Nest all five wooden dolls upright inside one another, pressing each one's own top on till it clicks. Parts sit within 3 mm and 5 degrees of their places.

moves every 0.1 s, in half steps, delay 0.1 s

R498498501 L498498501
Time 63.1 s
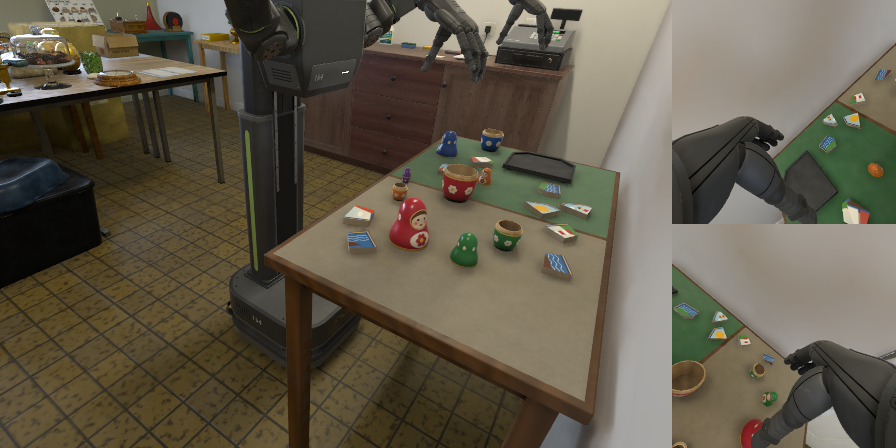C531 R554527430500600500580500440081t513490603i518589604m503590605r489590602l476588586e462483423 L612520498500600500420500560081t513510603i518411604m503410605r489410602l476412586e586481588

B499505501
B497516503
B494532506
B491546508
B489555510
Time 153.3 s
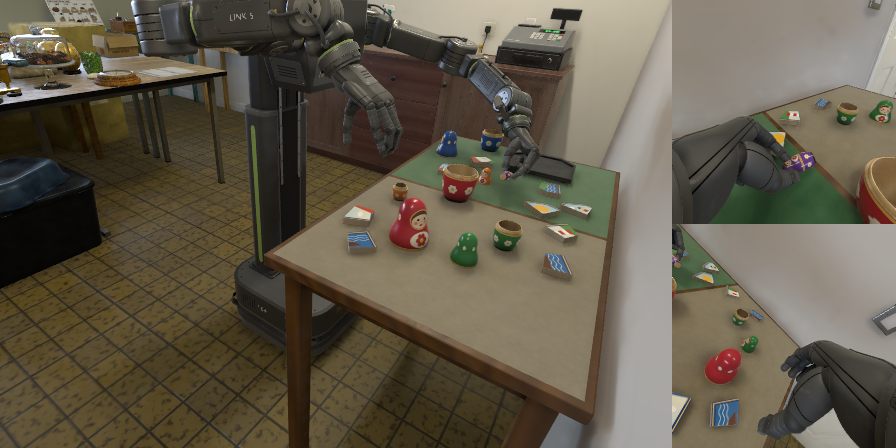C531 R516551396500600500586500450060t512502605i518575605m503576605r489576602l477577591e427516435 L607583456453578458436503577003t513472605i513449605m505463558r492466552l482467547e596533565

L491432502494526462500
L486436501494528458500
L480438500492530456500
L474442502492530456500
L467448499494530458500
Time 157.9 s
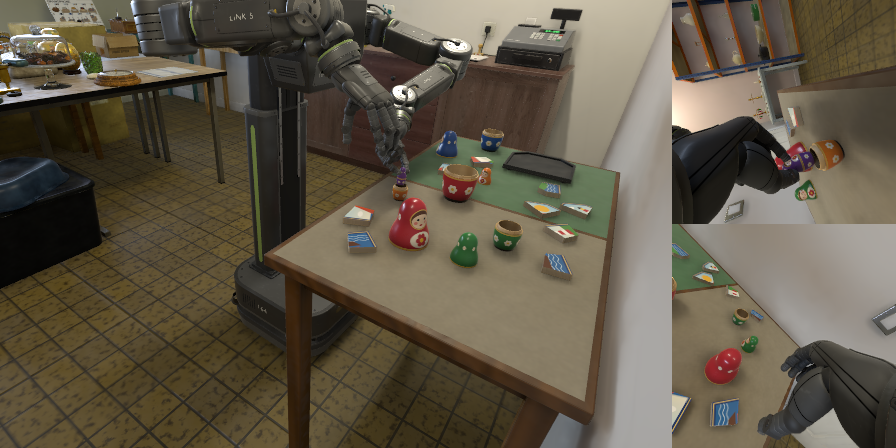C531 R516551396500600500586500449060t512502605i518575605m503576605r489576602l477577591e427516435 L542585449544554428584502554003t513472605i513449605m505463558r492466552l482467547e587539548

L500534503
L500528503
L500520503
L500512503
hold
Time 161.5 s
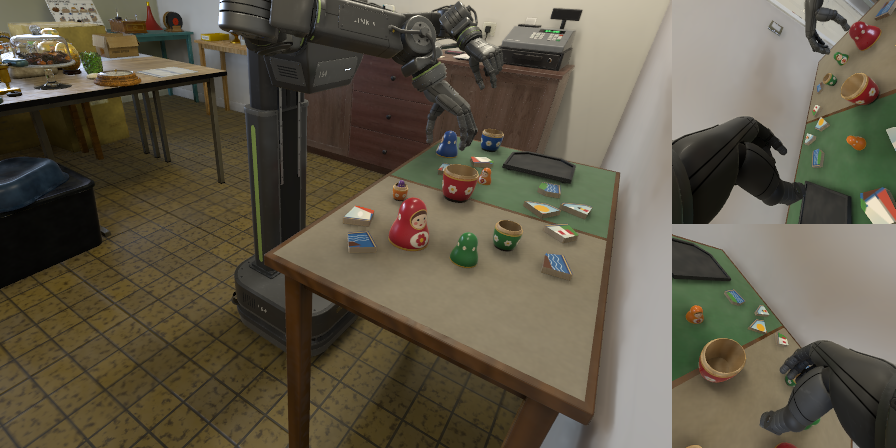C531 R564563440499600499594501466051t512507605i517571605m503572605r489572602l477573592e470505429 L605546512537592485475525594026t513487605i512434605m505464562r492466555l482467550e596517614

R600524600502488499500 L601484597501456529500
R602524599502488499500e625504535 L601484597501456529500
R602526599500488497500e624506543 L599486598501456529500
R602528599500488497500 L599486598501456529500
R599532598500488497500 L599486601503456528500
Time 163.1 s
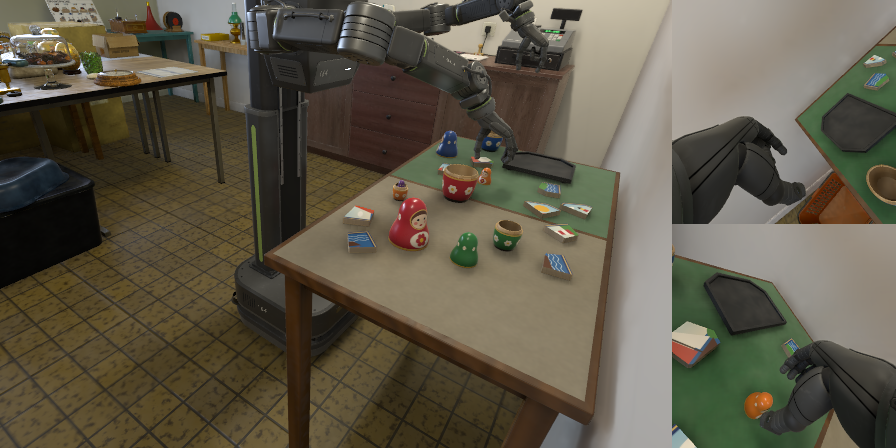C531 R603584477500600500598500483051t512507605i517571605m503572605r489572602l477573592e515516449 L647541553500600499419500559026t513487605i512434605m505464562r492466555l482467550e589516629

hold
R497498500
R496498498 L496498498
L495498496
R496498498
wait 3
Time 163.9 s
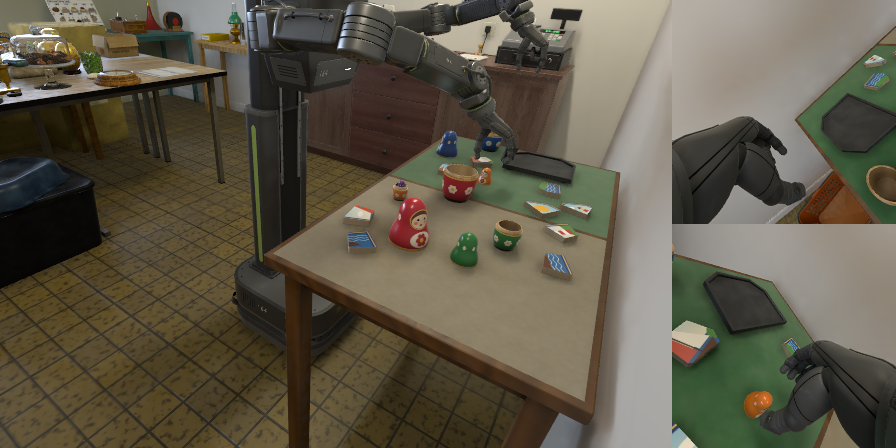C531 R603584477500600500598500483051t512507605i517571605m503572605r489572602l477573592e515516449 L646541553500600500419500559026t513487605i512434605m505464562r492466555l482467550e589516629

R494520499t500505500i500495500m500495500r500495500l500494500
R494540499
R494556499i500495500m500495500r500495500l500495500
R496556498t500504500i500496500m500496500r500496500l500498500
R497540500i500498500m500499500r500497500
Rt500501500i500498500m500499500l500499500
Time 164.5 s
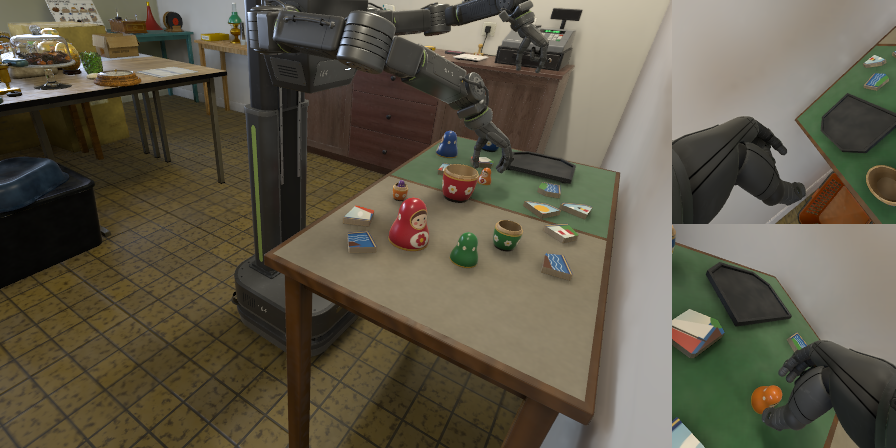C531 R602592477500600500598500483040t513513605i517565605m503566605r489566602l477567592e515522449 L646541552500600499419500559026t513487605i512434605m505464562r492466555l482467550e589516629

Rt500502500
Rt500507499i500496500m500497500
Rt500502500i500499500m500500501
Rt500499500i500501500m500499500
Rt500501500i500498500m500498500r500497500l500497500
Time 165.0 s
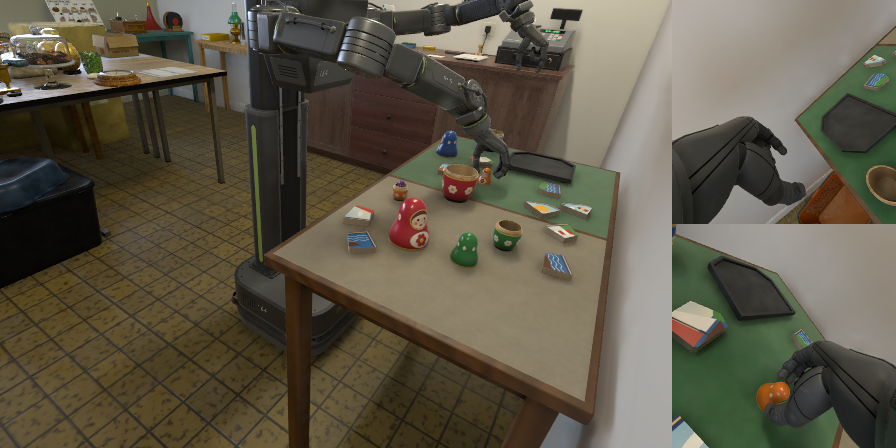C531 R602594477500600500598500483035t513516604i517563605m503564605r490565602l477566592e515523449 L646541553500600499419500559026t513487605i512434605m505464562r492466555l482467550e589516629

Rt500504500i500495500m500495500r500495500l500495500
Ri500495500m500495500r500495500l500495500
Rt500504500i500495500m500495500r500495500l500495500
Rt500504500i500495500m500495500r500495500l500495500
Rt500504500i500495500m500495500r500495500l500495500
Rt500504500i500495500m500495500r500495500l500495500
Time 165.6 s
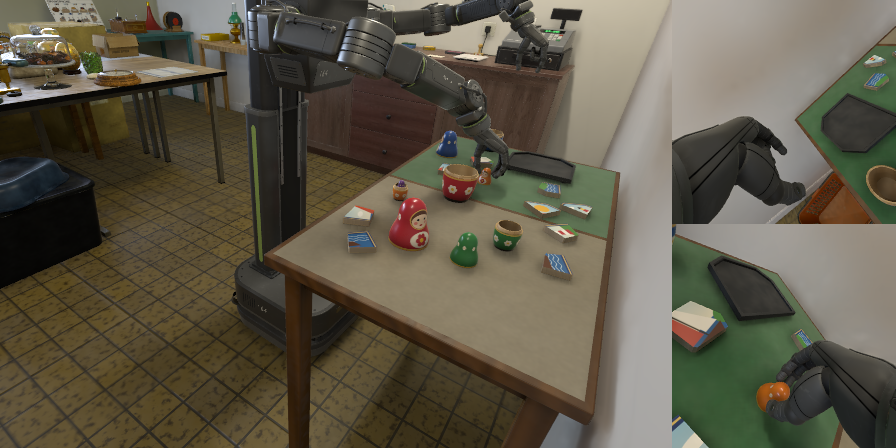C531 R602594477500600500598500483022t513522604i517556605m503557605r490557602l477559592e515523449 L646541553500600499419500559026t513487605i512434605m505464562r492466555l482467550e589516629

Rt500499500i500499500m500495500r500495500l500495500
Rt500501500i500499500m500499500r500495500l500494500
Rt501507498i500496499m500499499r500495500
Rt501515496i500493498m500499499
Rt501513497m500498499
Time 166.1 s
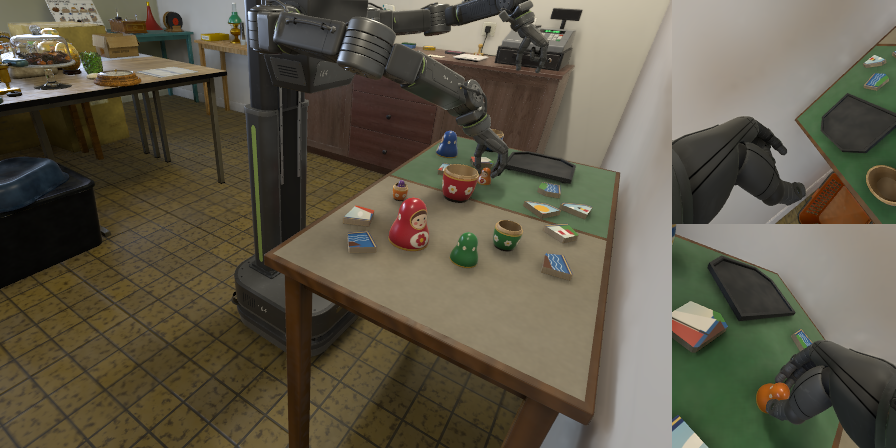C531 R602593477500600500598500483019t513523604i518554606m503554605r490550602l476551592e515523449 L646541553500600499419500559026t513487605i512434605m505464562r492466555l482467550e589516629

Ri500492498m500496499r500499500l500499500
Rr500499500
Rm501495498
Rt501511497
hold
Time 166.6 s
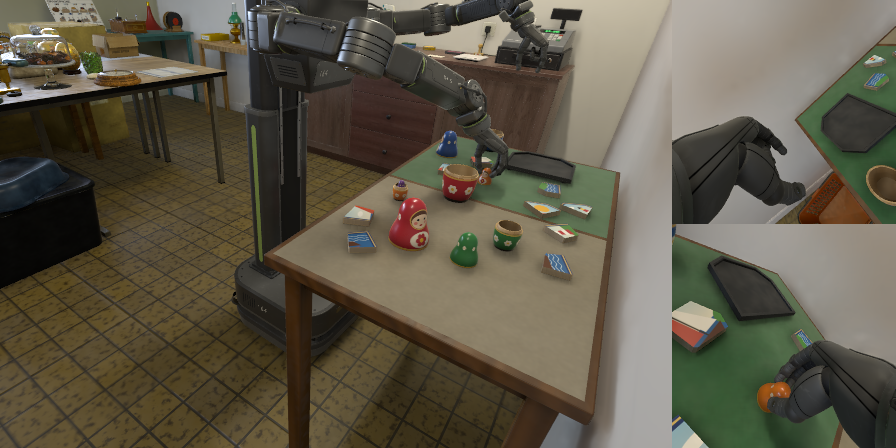C531 R602593477500600500598500483017t513524604i518553606m503554605r490548602l476550592e515523449 L646541553500600499419500559026t513487605i512434605m505464562r492466555l482467550e589516629

hold
R497494500t501512496
R497486500t501513496
R497468500i499492497
R496450501500498500500e495468496
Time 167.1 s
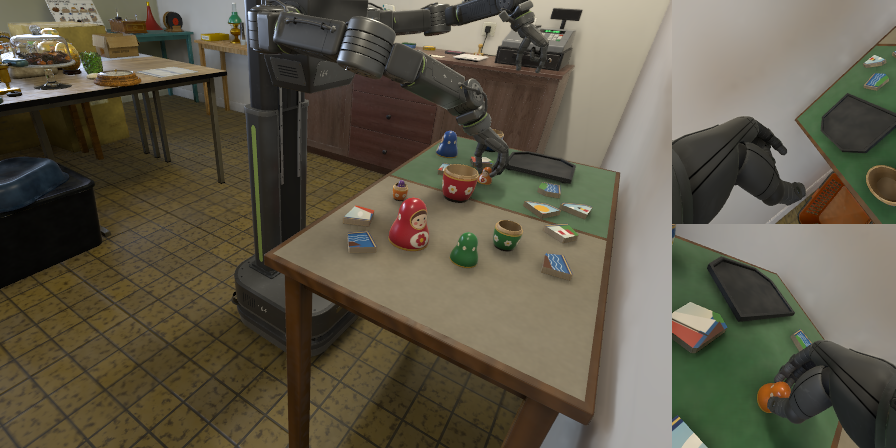C531 R602592477500600500598500483017t513524604i518553606m504555605r490548602l476550592e515522449 L646541553500600499419500559026t513487605i512434605m505464562r492466555l482467550e589516629

R493422498500496500500m500495498e490450493
R486400495500494500500t501513496e481440487
R471384487500492500500t501514496e462430476
R452380478500490500500i499491497m500494498
R425396466500488500500t501515495
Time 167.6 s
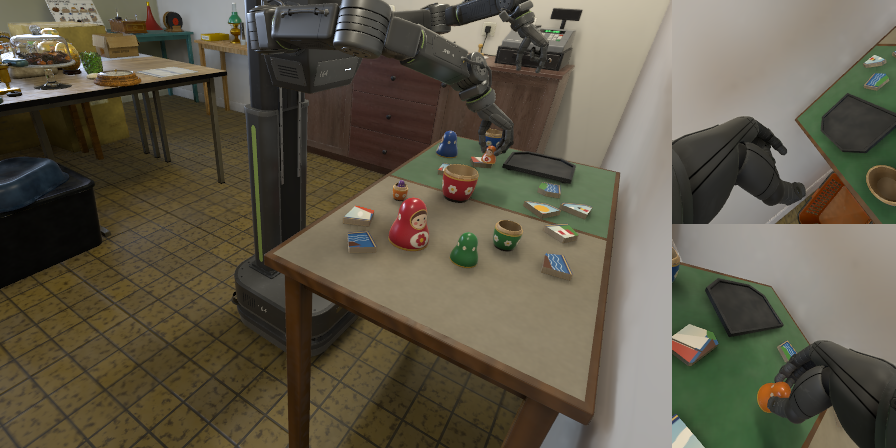C531 R599574475500600499599500487017t513524604i518553605m503554605r490548602l476550592e510510445 L646541553500600499419500559026t513487605i512434605m505464562r492466555l482467550e589516629

R400418454501488502500
R381448446501488502500
R371470439501488502500e371486439
R365488438501488502500e363496444
R364496436501490502500e360504454
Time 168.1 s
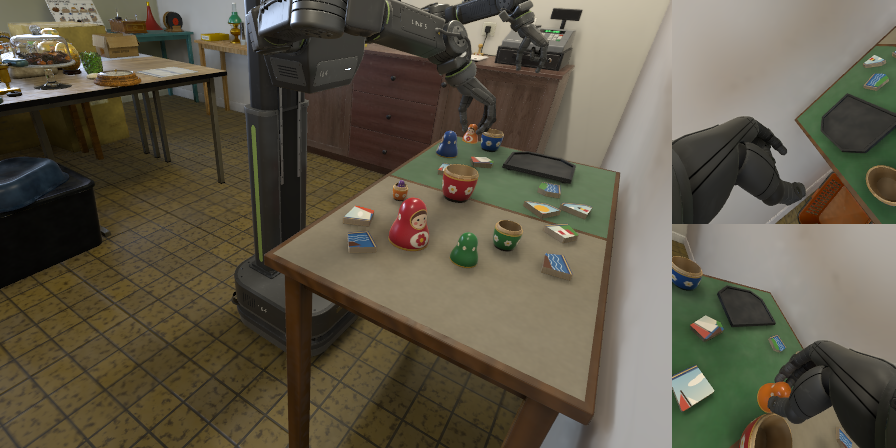C531 R578563465500600500600500494016t513525604i518553605m503554605r490548602l476550592e488504434 L646541552500600499419500559026t513487605i512434605m505464562r492466555l482467550e589516629

R363502439501490502500e357510464
R363506439501490502500
R366514439501488502500
R372524440500488500500
R392542450501490502500
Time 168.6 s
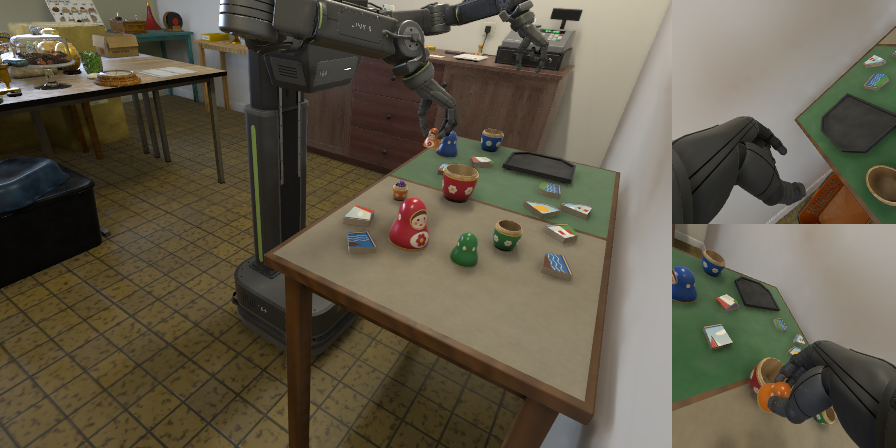C531 R553564453501600500600499502016t513525604i518553605m503554605r490548602l476550592e459508428 L646541552500600499419500559026t513487605i512434605m505464562r492466555l482467550e589516629

R416554463501492502500
R447548479
hold
R489512495498498501500
hold
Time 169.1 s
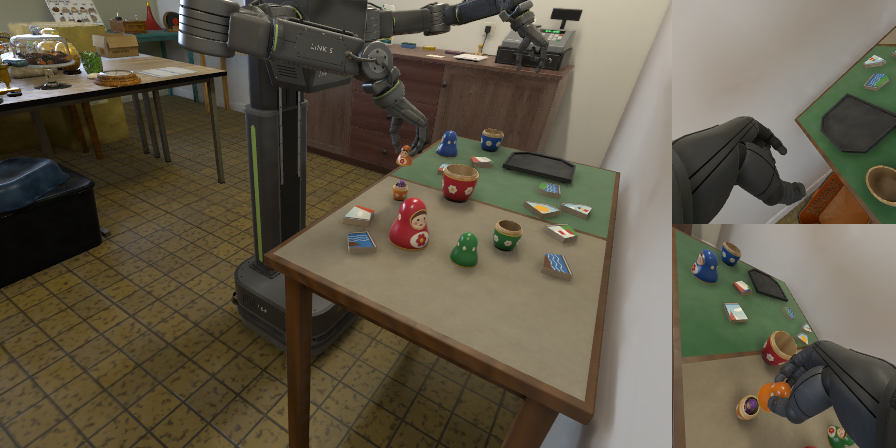C531 R542572448500600500600500505016t513525604i518553605m503554605r490548602l476550592e447514429 L646541552500600500419500559026t513487605i512434605m505464562r492466555l482467550e589516629

R497500500
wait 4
R500500503
hold
hold
hold
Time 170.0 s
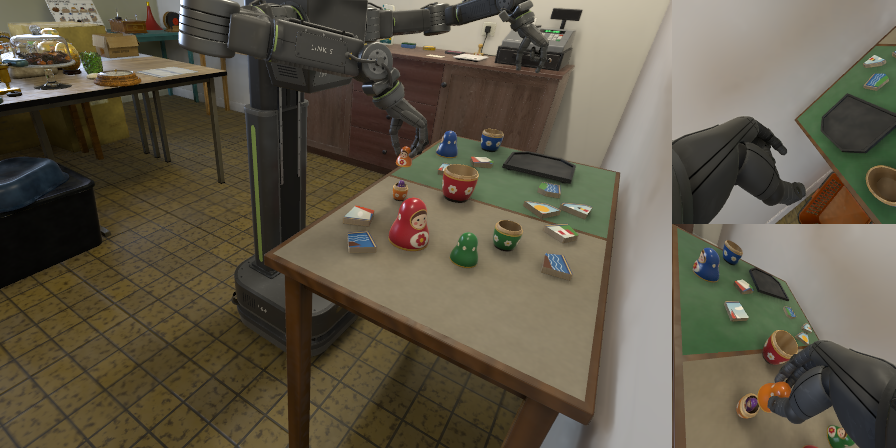C531 R542572448500600500600500506016t513525604i518553605m503554605r490548602l476550592e448514429 L646541552500600500419500559026t513487605i512434605m505464562r492466555l482467550e589516629

hold
R498524501
R500550503
R500568503
R498570501e519514496
R497556500e515512497
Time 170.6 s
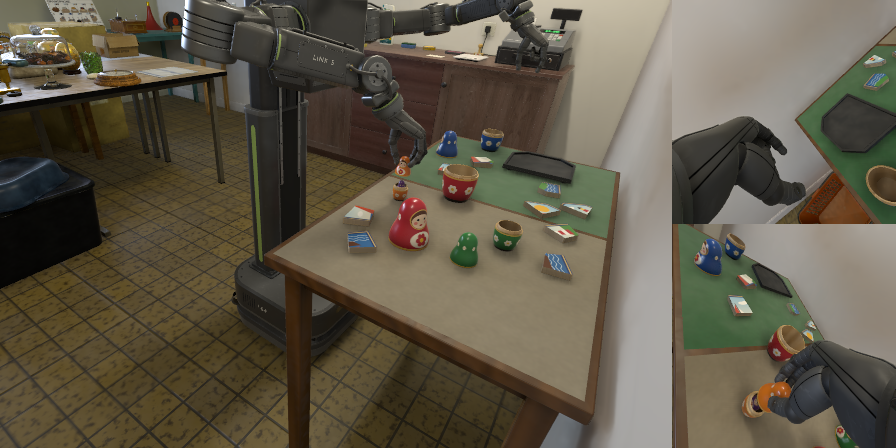C531 R543581449500600500600500506016t513525604i518553605m503554605r490548602l476550592e450516428 L646541552500600500419500559026t513487605i512434605m505464562r492466555l482467550e589516629

R497540500
R498528501
R498522501t500514496i499490497m501493497
R498514501
hold
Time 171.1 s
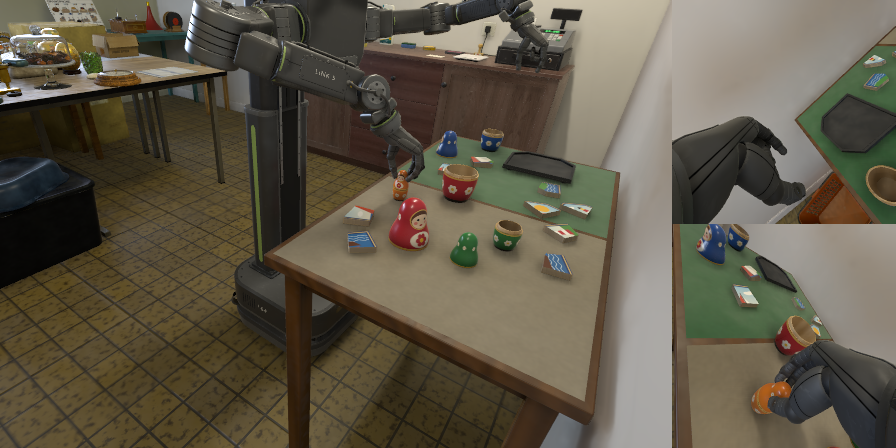C531 R543587449500600500600500506016t513524604i518553605m503554605r490548602l476550592e451518428 L646541552500600499419500559026t513487605i512434605m505464562r492466555l482467550e589516629

hold
hold
R497498500
R497490500
R497474500500502500500
R497454500500504500500
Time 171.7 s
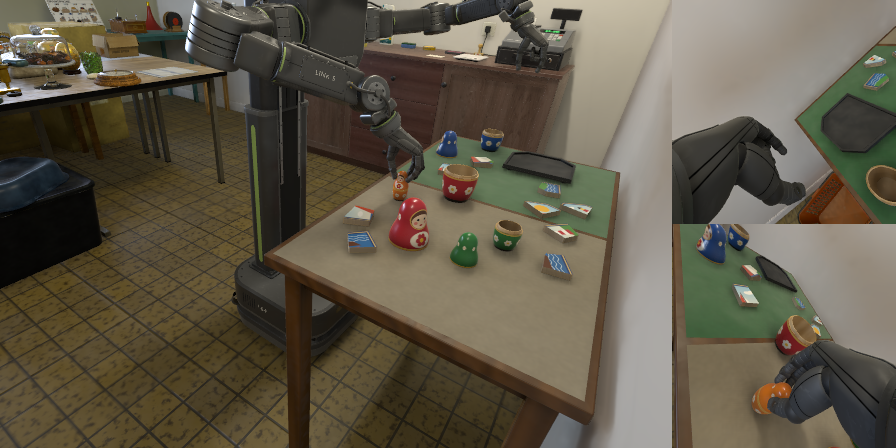C531 R542586449500600500600500506016t512524604i518552605m503554605r490548602l476550592e451518428 L646541552500600500419500559026t513487605i512434605m505464562r492466555l482467550e589516629

R502426499500508500500
R505402494500512500500
R517388480500514500500
R533386464500516500500e517456503
R555404443500518500500e540456500
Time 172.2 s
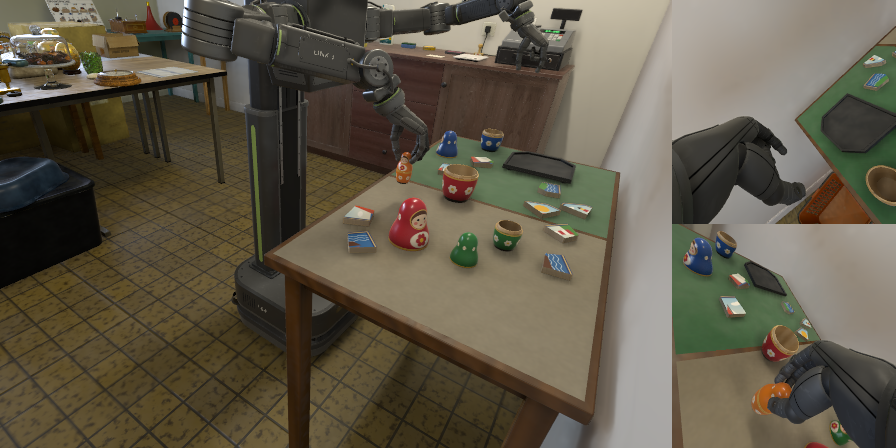C531 R544571447500600500600500499016t512524604i518552605m503554605r490548602l476550592e449513428 L646541552500600500419500559026t513487605i512434605m505464562r492466555l482467550e589516629

R572428422500520500500e562462499
R585456410500520500500e576474499
R591480401500520500500e584482500
R594496399499520498500
R594504399499520498500t502516495i499492497m501494498
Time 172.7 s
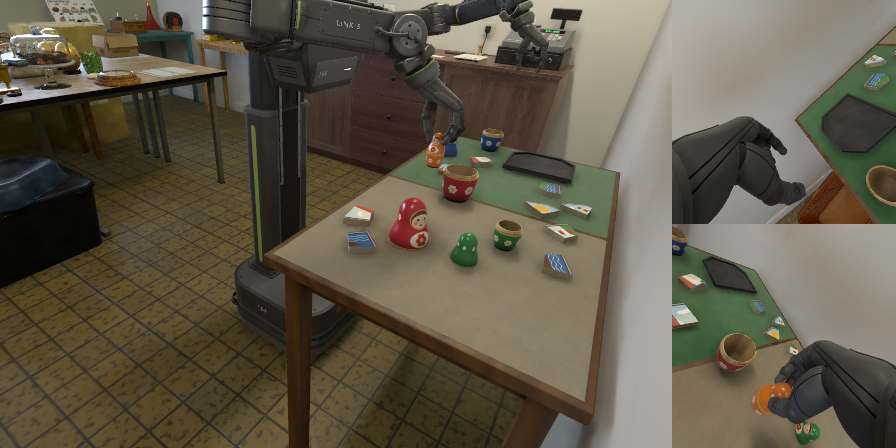C531 R559559431499600501599501487016t512524604i518552605m503554605r490548602l476550592e463507428 L646541552500600500419500559026t513487605i512434605m505464562r492466555l482467550e589516629

R594510399499520498500
R594516399499520498500
R593524400498520497500
R588536403496518498500e618534530
R573552420496518498500
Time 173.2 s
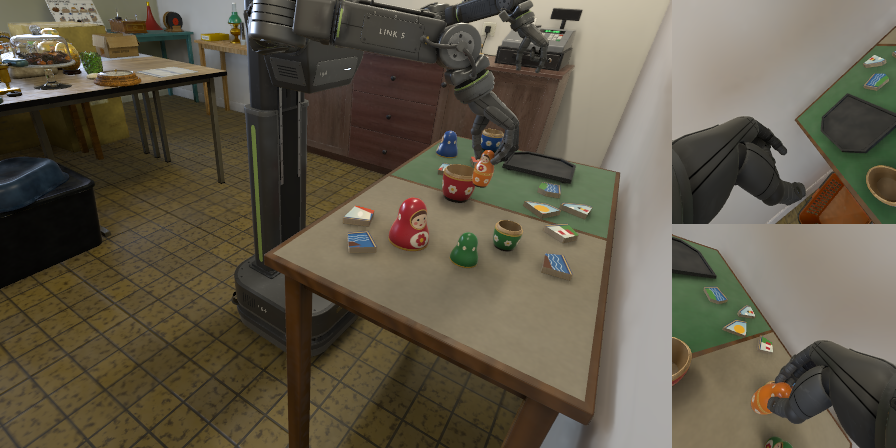C531 R578562412499600501597501474017t513524604i517552605m504554605r490548602l476550592e484511431 L646541552500600500419500559026t513487605i512434605m505464562r492466555l482467550e589516629

R553560441497516500500
R530550466
R513532483
hold
hold
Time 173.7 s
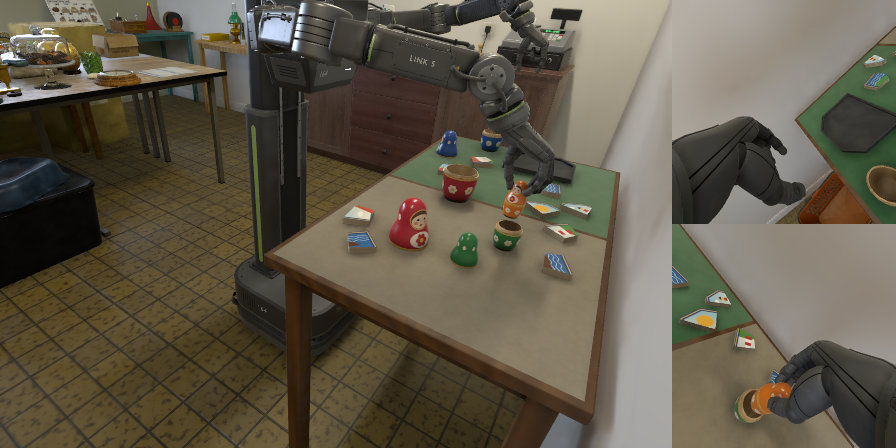C531 R587570402499600501594501466017t513524604i517552605m504554605r490548602l476550592e495516435 L646541552500600500419500559026t513487605i512434605m505464562r492466555l482467550e589516629

R497502500499500498500
hold
hold
hold
R497516500
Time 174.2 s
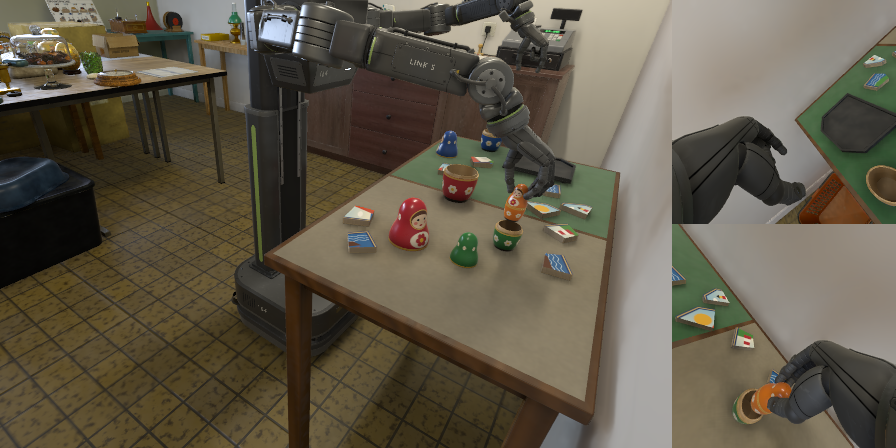C531 R587571402500600500594500466017t513524604i517552605m504554605r490548602l476550592e495517435 L646541552500600500419500559026t513487605i512434605m505464562r492466555l482467550e589516629

R497534500
R497552500
R498560501
R498560501
R498552501
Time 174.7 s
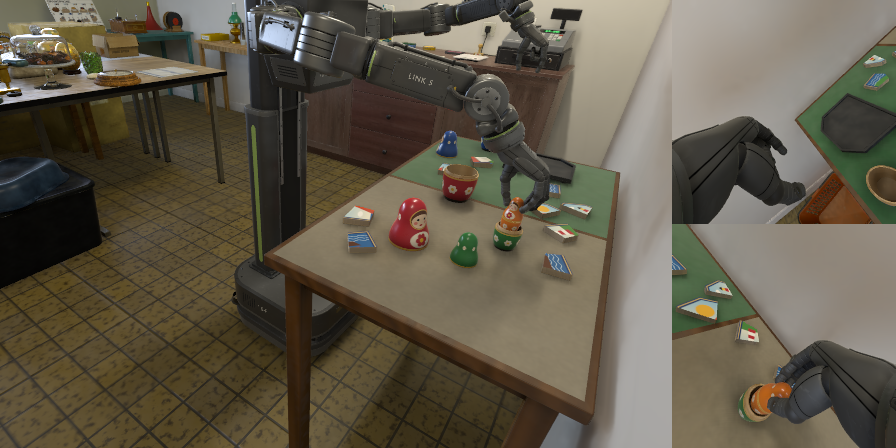C531 R587580402500600500594500466017t513524604i517552605m504554605r490548602l476550592e496522435 L646541552500600500419500559026t513487605i512434605m505464562r492466555l482467550e589516629

R497540502
R497526502
R496514501
hold
hold
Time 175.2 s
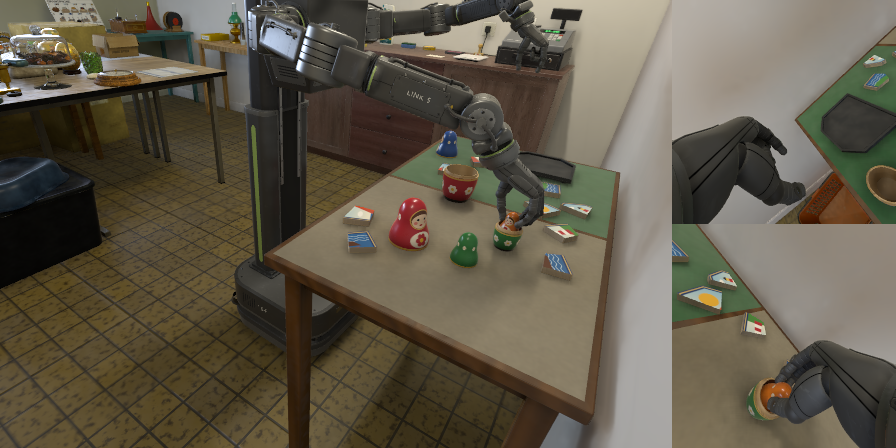C531 R587585402500600500594500466017t513524604i517552605m504554605r490548602l476550592e497525436 L646541552500600499419500559026t513487605i512434605m505464562r492466555l482467550e589516629

hold
hold
R498502501t500508498i500496499m500497499
Rt499500500i500500501m500499500
Rt500499500i500501500m500501500r500501500l500501500
R497496500t500498500i500502500m500502500r500502500l500502500
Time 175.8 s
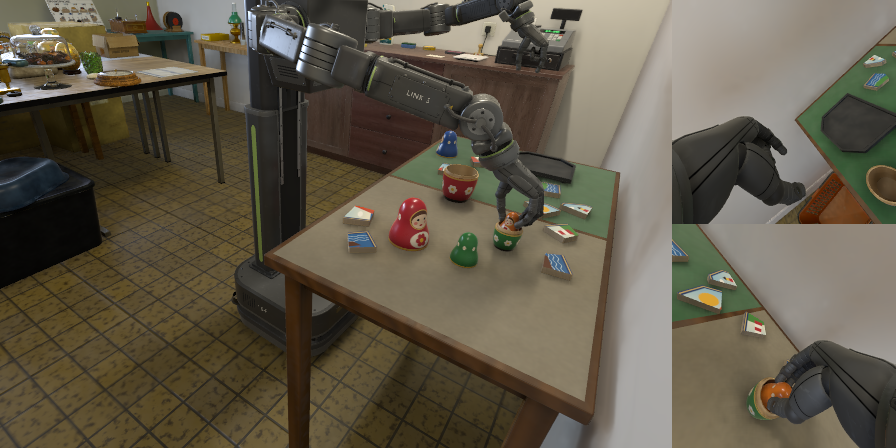C531 R587586402500600500594500466019t513523604i517553606m503555605r490548602l476550592e497525436 L646541553500600499419500559026t513487605i512434605m505464562r492466555l482467550e589516629

R494476499t500499500m500503500r500503500l500503500
R489450495t500498500i500503500m500503500r500504500l500504500
R463432483500502500500t500493500i500509500m500508500r500509500l500511500e464458482 Le502502496
R432430465500504500500t500487500i500514500m500513500r500520500l501516501e438454473 Le500494497
R401448449500504500500t500483500i500518500m500517500r500518501l500521500
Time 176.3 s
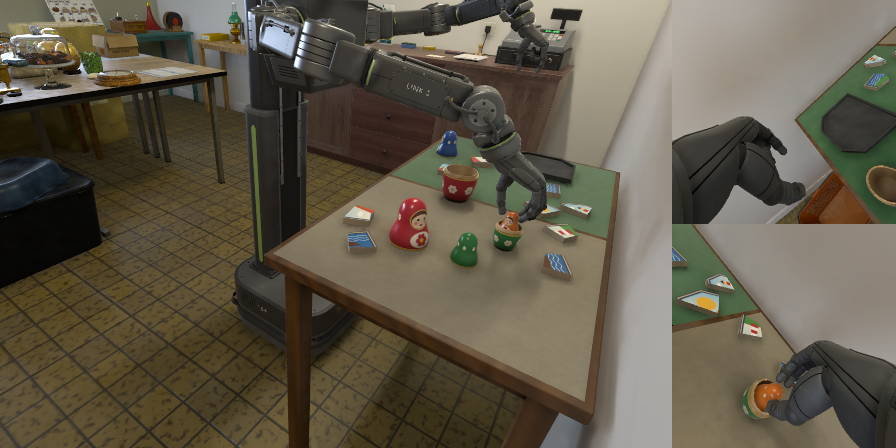C531 R585579400500600500594500466029t513518604i517559605m503561605r490555602l476558592e492520433 L646541552500600500419500559026t513487605i512434605m505464562r492466555l482467550e589516629

R385474441500504500500i500514500r500518500
R393510445500504500500t500492500l501507499
R415536455500504500500r500506499l501504499
R447538472
hold
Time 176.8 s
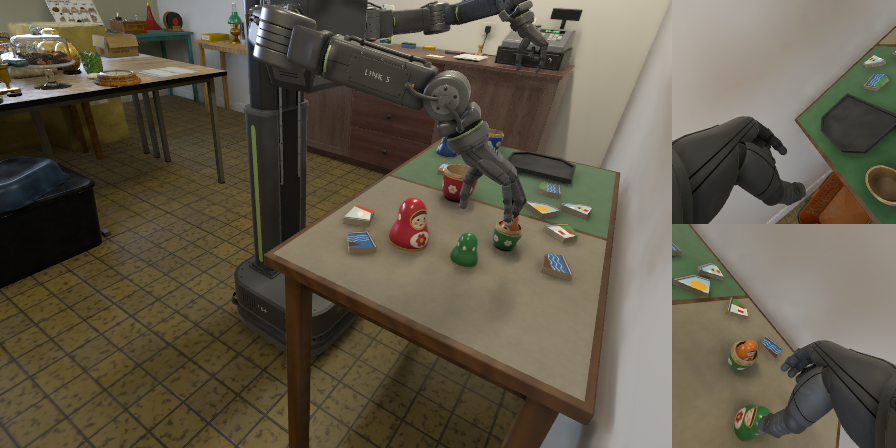C531 R566577390500600500593500463061t512503605i517576605m503576605r489576602l477576591e477520429 L646541552500600500419500559026t513487605i512434605m505464562r492466555l482467550e589515629

R488510497
hold
hold
hold
R498522501t500502500i500498500m500497500r500497500l500497501
